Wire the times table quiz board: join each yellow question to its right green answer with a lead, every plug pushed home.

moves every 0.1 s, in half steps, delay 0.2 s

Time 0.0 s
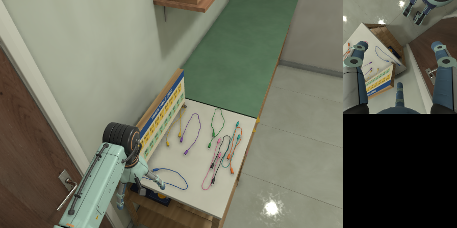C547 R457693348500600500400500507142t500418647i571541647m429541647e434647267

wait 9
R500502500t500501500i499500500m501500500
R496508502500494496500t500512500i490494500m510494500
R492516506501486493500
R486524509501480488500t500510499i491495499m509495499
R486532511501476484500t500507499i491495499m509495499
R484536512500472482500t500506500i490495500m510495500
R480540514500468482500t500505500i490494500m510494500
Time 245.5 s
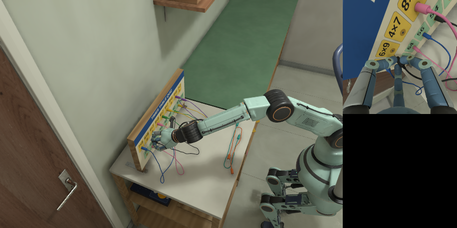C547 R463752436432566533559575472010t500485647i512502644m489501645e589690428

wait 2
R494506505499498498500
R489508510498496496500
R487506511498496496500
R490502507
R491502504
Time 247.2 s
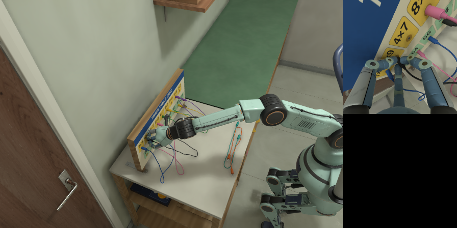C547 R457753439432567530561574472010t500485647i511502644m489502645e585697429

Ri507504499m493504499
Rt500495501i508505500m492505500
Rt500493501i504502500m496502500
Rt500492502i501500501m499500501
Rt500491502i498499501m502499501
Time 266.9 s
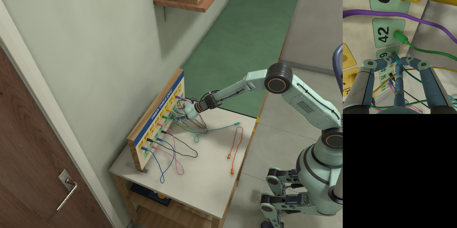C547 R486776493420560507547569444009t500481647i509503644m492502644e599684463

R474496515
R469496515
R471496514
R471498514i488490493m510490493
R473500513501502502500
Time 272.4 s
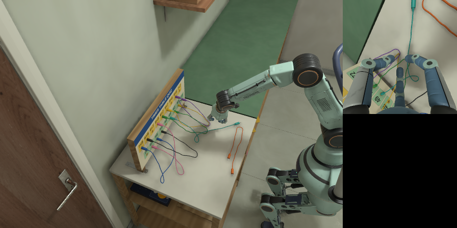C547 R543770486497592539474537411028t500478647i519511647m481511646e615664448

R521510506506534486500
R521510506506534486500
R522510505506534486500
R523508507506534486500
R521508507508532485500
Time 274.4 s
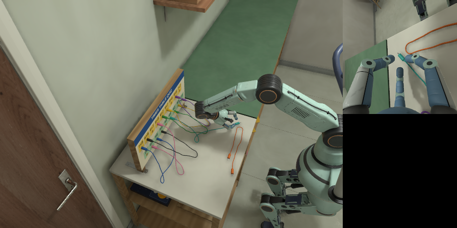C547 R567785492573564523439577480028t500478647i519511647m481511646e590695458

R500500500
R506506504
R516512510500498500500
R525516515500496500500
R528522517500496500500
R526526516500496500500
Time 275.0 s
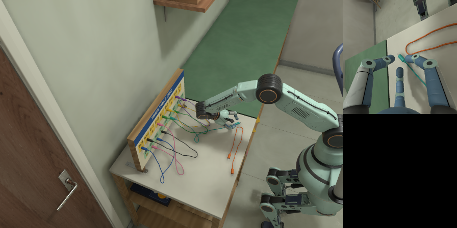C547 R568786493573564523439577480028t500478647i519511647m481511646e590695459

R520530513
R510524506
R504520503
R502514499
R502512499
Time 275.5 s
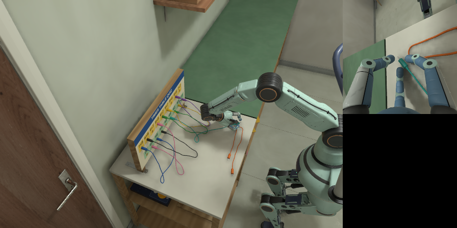C547 R574793496572564525439577478028t500478647i519511647m481511646e590695461

hold
Ri502504501
R503506501i502506502
Rm500503501
R503504501i502507502
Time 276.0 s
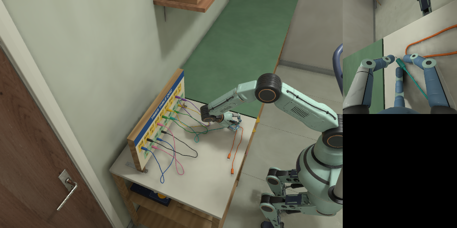C547 R574794496572564525439576479025t500478647i518507645m481509646e590696461

R503494501i502508502m500504501
R502486504i503509502
R497488508i503507502
R495494513m499499500
R493498519i500498500
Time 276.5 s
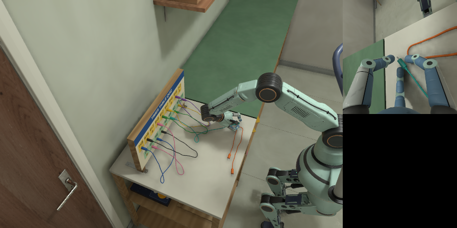C547 R574793497572564525439576478028t500478647i519512647m481512647e590695461

R493502519i499496499m500499500
R496510511i498496499
R499516503
R501514497
R501508493
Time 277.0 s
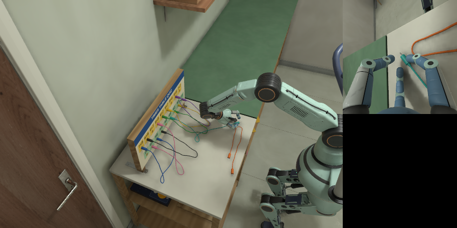C547 R573793500572564525439577478029t500478647i520512647m481511647e590697463

R503506492
R503506492i501503501
R504504494m501505501
Ri504505502
hold
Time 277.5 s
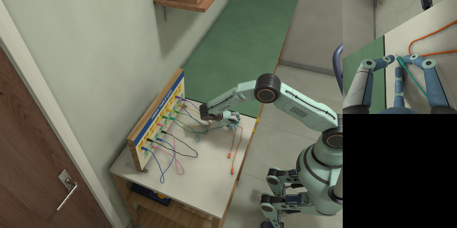C547 R573795499572564526439577479025t500478647i516508645m480507646e589698462

Ri505506502m502507500
Rt500506500i492497501m510498500
Ri486493494m514496496
Rm511496497
Rm509498497
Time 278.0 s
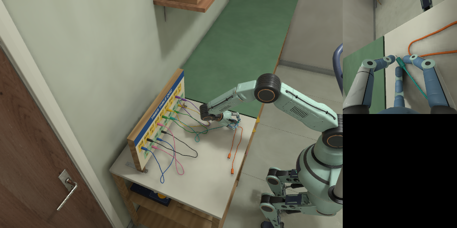C547 R573795499572564525439576479018t500481647i514507646m484507646e590697462

Ri493500497
hold
Ri494502498
hold
Rm509499496
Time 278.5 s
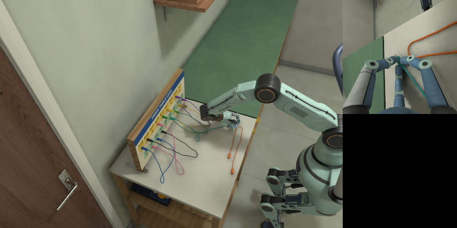C547 R573795499572564525439577479011t500484647i510503644m486505646e590698462

hold
hold
Ri485494491m517493490
hold
Rm516494491
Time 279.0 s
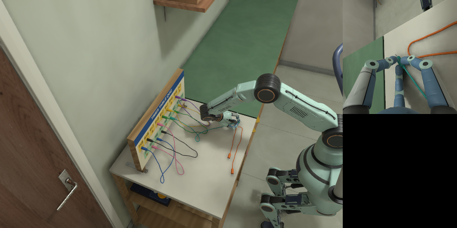C547 R573795499572564525439577479012t500484647i511504644m487505646e590698462

Ri485499493m515497492
Rt500501499
Rt500502498i486499493
hold
hold
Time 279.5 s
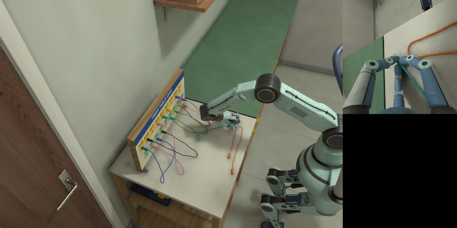C547 R573795499572564525439577479010t500484647i510501643m488502645e590698462

hold
R498480501500498500500
R496458502500496500500
R487452502500486496500
R478460504499474494500
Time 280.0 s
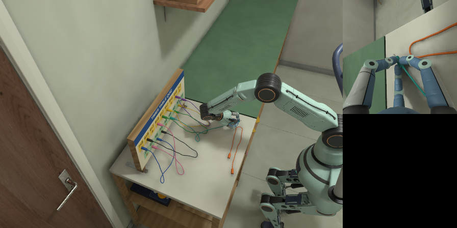C547 R573792499572564526439576478010t500485646i510501643m488502645e590697462

R470470506500468491500
R468474507500464491500
R466478508500462491500
R466478508500462491500
R469478509500462491500
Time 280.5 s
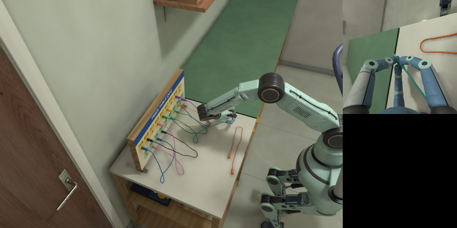C547 R566783501566560544452580463010t500485646i510501643m488502645e591692457

R469478509498462492500
R468480507498462492500
R466478508500462491500
R469478509500462491500
R469478509498462492500
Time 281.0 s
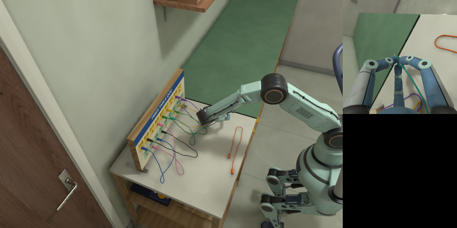C547 R557777504551556565475582449010t500485646i510501643m488502645e591689452

R469478509498462492500
R469478509500462491500
R469478509500462491500
R469480509499464494500
R469478509499462494500
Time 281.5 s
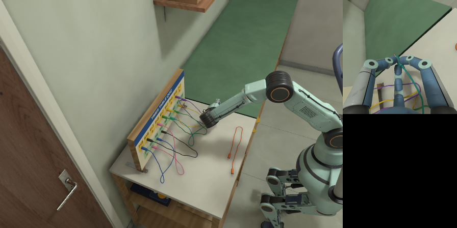C547 R547771506530553580502583444010t500485646i510501643m488502645e595683449

R469478510500462491500
R469478510500462491500
R469478510498462492500
R469476510498462492500
R469478510498464492500
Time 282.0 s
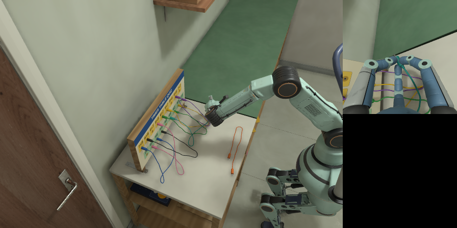C547 R538765509504552585527582449010t500485646i510501643m488502645e600677448

R469478510498462492500
R470478512500462491500
R470478512500462491500
R468478511498462492500
R469478510499464494500
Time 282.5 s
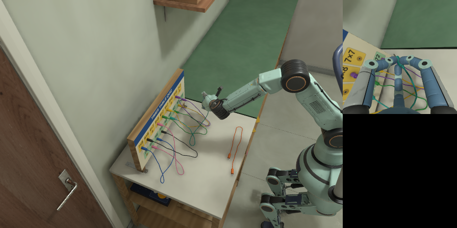C547 R529759512479553582550578463010t500485646i510501643m488502645e607671449

R469478510499462494500
R469476513498462492500
R469476513498462492500
R467476514498462492500
R465480515498464492500
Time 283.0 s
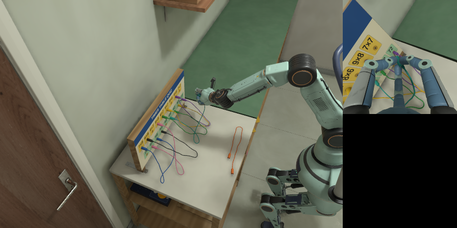C547 R519753515456557570566573482010t500485646i510501643m488502645e613666452

R454494520499472494500
R445508524500482496500
R451512524
R466510517
R484506508
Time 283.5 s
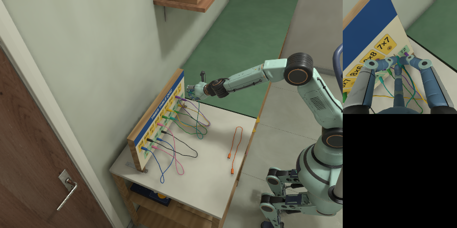C547 R507751519444560557573569499010t500485646i510501643m488502645e612668456

R495502503
R498500501501498502500
R500500500
hold
hold
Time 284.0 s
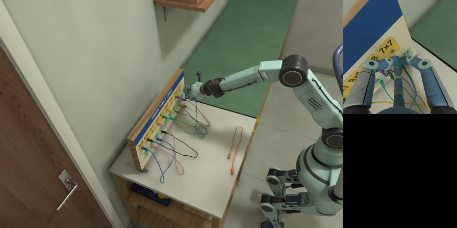C547 R504752521443560557572569500010t500485646i510501643m488502645e609672458

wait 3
R497504504498496496500
R493506508497492495500
R491504509498494496500
R490502507
hold
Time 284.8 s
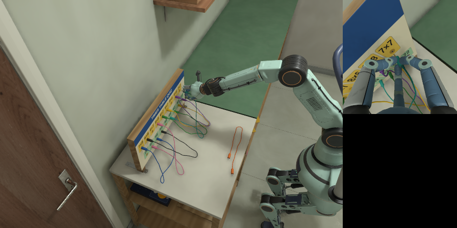C547 R503753522443561554574568502010t500485646i510501643m488502645e609672459

hold
hold
hold
R498500501
R496500502
R495500503
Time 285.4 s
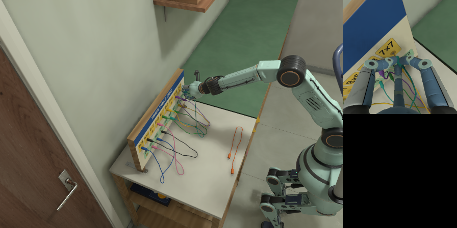C547 R502753523442562554574567502010t500485646i510501643m488502645e608673459

R495498503
R496498502
R496500502
R496500502
R496500502t500500501
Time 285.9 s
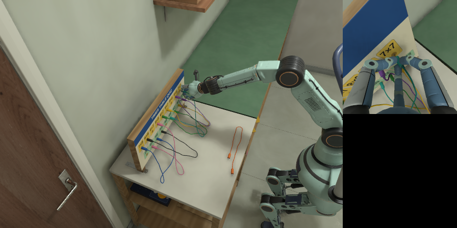C547 R501753523442562554574567502010t500485646i510501643m488502645e607674460

R496500502
R496500502
R496500502
hold
hold
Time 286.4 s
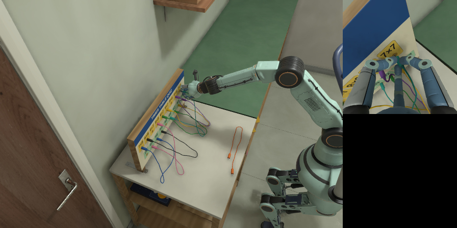C547 R500753523442562554574567502010t500485646i510501643m488502645e607674460

R494498505t500499501
R490498507
R493500503
hold
hold
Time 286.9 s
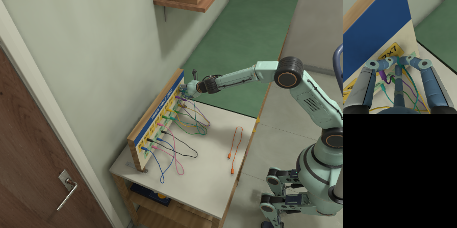C547 R499753524442562554574567502010t500484647i510501643m488503645e606675460

hold
Rt500497499i507504499m493504499
hold
Ri507504499m493504499
Ri509506501m494504501
R500500500i504504502m499502501
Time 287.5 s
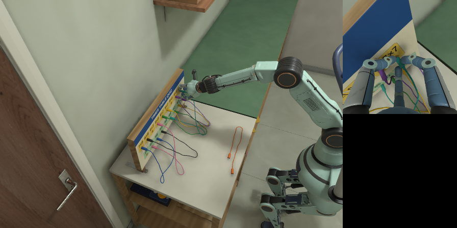C547 R498753524442562554574567502019t500481647i515504642m483506644e606675460

Ri500502503m502501502
Ri497501503
hold
Rt500499501
Rm501500500
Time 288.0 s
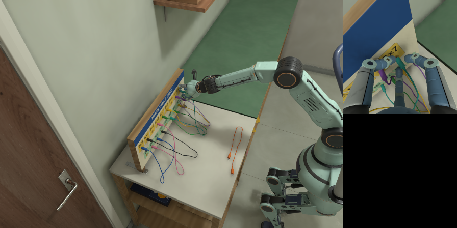C547 R498753524442562554574567502024t500481646i519509645m482509646e606676460

hold
Rt500499500
R502500499
R510500493
R518500487
R515502490
Ri499501501m501501501
Rt500501500
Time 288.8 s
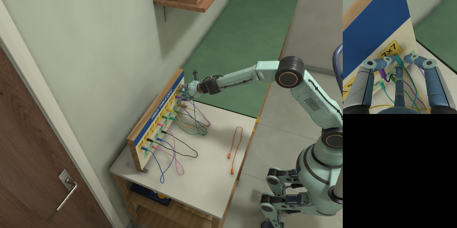C547 R500753523442562554574567502023t500480647i518509645m483509646e607674460

hold
Ri492496501m508496500
Ri488493496m513493495
Ri487492494m513492494
Ri488493494m511493494
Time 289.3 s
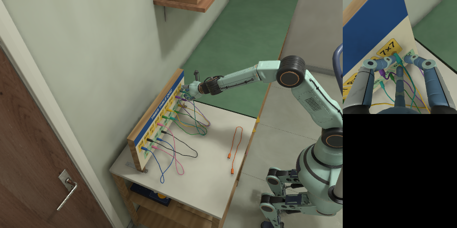C547 R501753523442562554574567502021t500481647i516509647m485509647e607673459

Ri486493492m514493492
Ri485494491m515494492
Ri485496491m515496492
Rm514497492
R497498499
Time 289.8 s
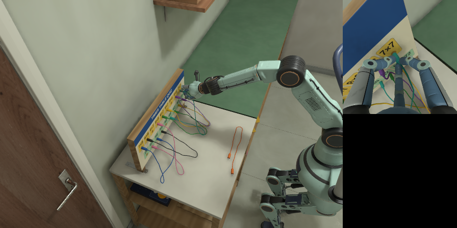C547 R501753523442562554574567502008t500481647i509502644m492501644e608673459

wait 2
R491498504
R482498509
R477498511
R471500514
R468500516
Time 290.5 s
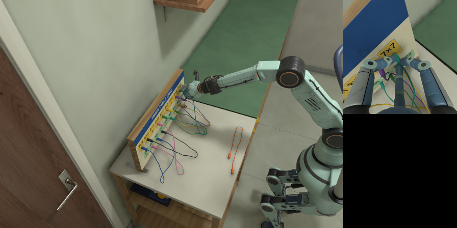C547 R500752523443562554574567502009t500481647i508505644m491504644e607674460

R469498515
R471502514i489491493m511492494
hold
hold
R475504512
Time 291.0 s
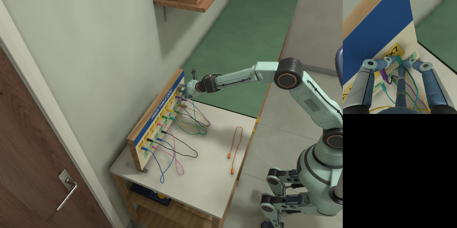C547 R498752524443563554575566501016t500481647i507512644m490511645e605676461

hold
R477504511t500496500i509498502m493500502
R490504507t500495500i515500503m490501502
R504506500t500494501i517499504m489501503
R508506498t500494501i516499503m487498503
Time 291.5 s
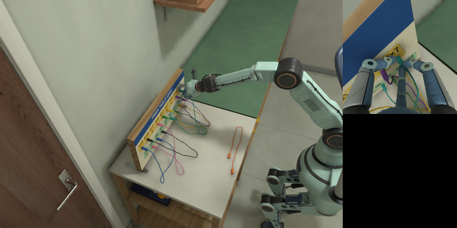C547 R498752524443562554575567502019t500482646i508514644m489514644e605676461

Ri504499500m495498501
R504500498t500497501i497499500m501498500
R505498497i496499500
R516488488t500501501
R530476474t500502500
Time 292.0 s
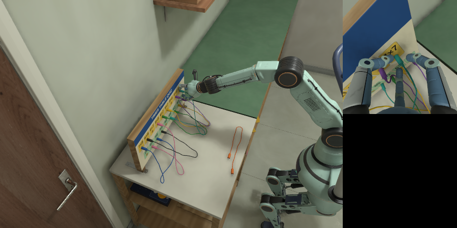C547 R499752524442562554574567502033t500476647i521512647m479511647e606675460

R546468458499496498500i499500500
R556470446499490498500
R553490439500478496500t500501500
R545512436500468491500
R538526437497464490500
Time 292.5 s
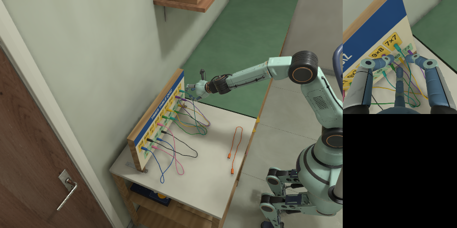C547 R510746514440562550574567506029t500477647i519511647m480511647e616665455

R535528439497462490500
R537528438496460491500
R538528437497460493500
R538530437495462494500
R538530435494462492500
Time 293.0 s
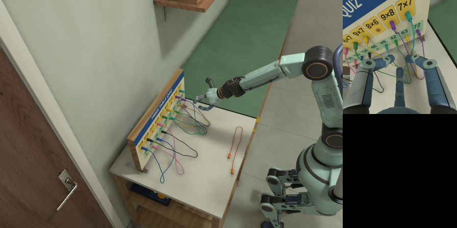C547 R520752496431568527573561531029t500478647i519511647m480511647e626658452

R536530436492462493500
R535528439492462493500
R535528439490462494500
R535528439490462494500
R535526439490462494500
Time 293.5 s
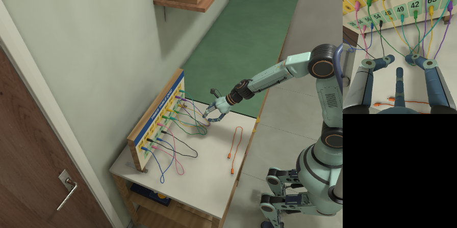C547 R530759478431573499561559552029t500478647i519511647m480511647e631656451

R534526441488462493500
R532526442488464493500
R530526443488464493500
R528524444486464494500
R529524446485462492500
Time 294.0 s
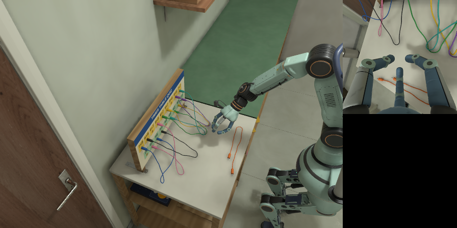C547 R539766461441575469545562565029t500478647i519511647m480511647e630657452

R528522447485464492500
R526522448485464492500
R526522448485464492500
R527522449483464493500
R526520452483466493500
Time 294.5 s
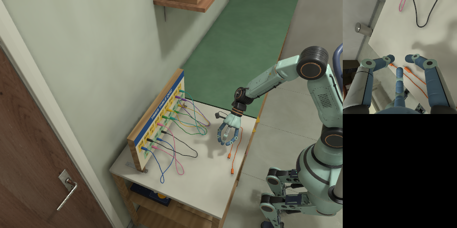C547 R548772445462572443526568568029t500478647i519511647m480511647e623661455

R524522453485466492500
R517532456488470494500
R512540461489478496500
R507538472494488496500
R502532486
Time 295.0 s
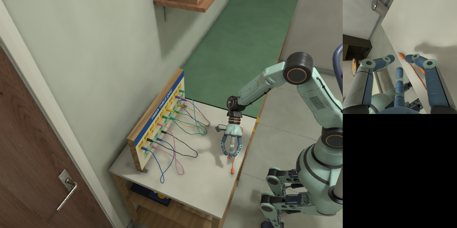C547 R554779432486566426511575565029t500478647i519511647m480511647e613668458

R499520494
hold
hold
hold
R501506493
R503512483
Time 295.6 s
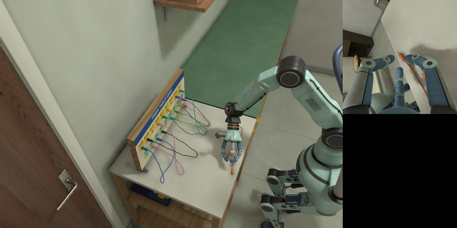C547 R555785429489564424509576564029t500478647i519511647m480511647e607673459

R502518472500502500500
R502522468
R502526472
R502528481
R501526488
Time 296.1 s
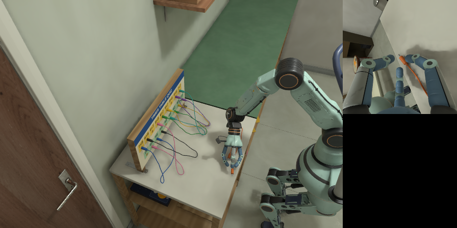C547 R556789423489564424510576564029t500478647i519511647m480511647e605674457

R500518496
R499514498
R500512500
hold
Rm500503500
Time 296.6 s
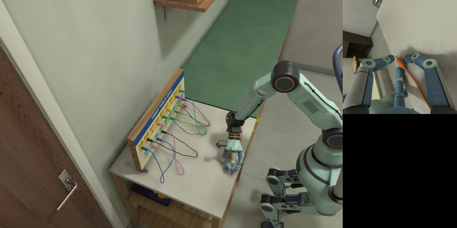C547 R556794421489564424510576564027t500478647i519509646m481509646e602678457

Ri500505501m500505501
hold
Rt500507500i491498501m509498501
Ri486495496m514496496
Ri488496496m512496496
R499502498i494500498m505501499
Ri494501498m505502499
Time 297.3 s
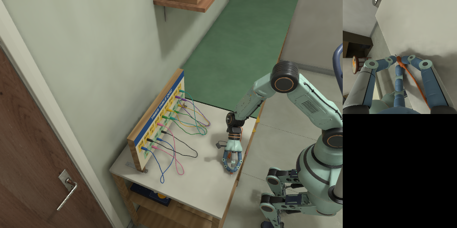C547 R556795421489565425510576564013t500484647i512505646m487505646e602678457

Ri494501499m504503500
hold
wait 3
Ri484493490m516493490
hold
hold
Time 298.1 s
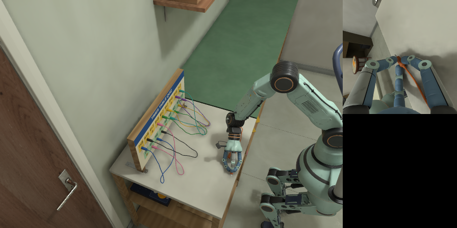C547 R556795421489565424510576564012t500485647i512505646m487505646e602678457

Ri485498493m515497493
Rt500500499m515498493
Rt500500498i485499493
hold
hold
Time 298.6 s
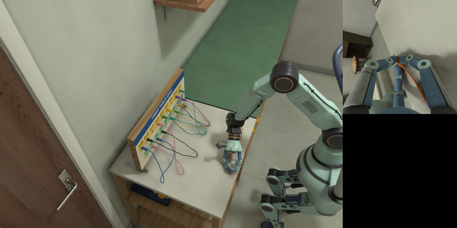C547 R556795421489565424510576564010t500484647i511501645m488502645e601678457

hold
R500480500
R498458501501502502500
R494438505506510504500
R489428510513518505500
R488426512516526506500
